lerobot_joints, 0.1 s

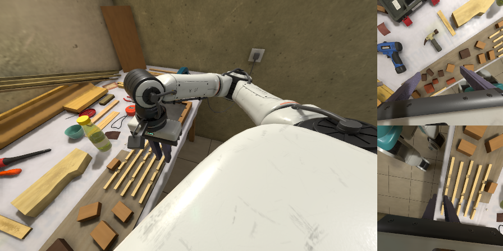R joints 74 45 -67 128 -92 106 -36, 341 -166 77, 0 -1 -100, 89 45 -1, 22. L joints 117 74 -84 120 113 -112 51, 330 330 226, 0 0 -100, 0 -100 0, 128. Torso joints 359. Base. Camera 125 -59 460, 48 -51 -71, -73 -68 0
{"right_j1.pos": 73.7, "right_j2.pos": 44.7, "right_j3.pos": -67.4, "right_j4.pos": 128.2, "right_j5.pos": -92.5, "right_j6.pos": 106.3, "right_j7.pos": -35.9, "right_grip.pos": 18, "left_j1.pos": 116.5, "left_j2.pos": 74.0, "left_j3.pos": -84.4, "left_j4.pos": 120.3, "left_j5.pos": 113.2, "left_j6.pos": -112.2, "left_j7.pos": 51.3, "left_grip.pos": 100, "t1.pos": 359.5, "forward.pos": 0.0, "left.pos": 0.0, "turn_left.pos": 0.0}

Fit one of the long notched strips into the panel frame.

{"right_j1.pos": 78.6, "right_j2.pos": 40.3, "right_j3.pos": -75.5, "right_j4.pos": 124.7, "right_j5.pos": -93.1, "right_j6.pos": 100.6, "right_j7.pos": -32.3, "right_grip.pos": 18, "left_j1.pos": 116.7, "left_j2.pos": 73.7, "left_j3.pos": -84.3, "left_j4.pos": 120.1, "left_j5.pos": 113.4, "left_j6.pos": -112.3, "left_j7.pos": 51.4, "left_grip.pos": 100, "t1.pos": 358.2, "forward.pos": 0.0, "left.pos": 0.0, "turn_left.pos": 0.0}
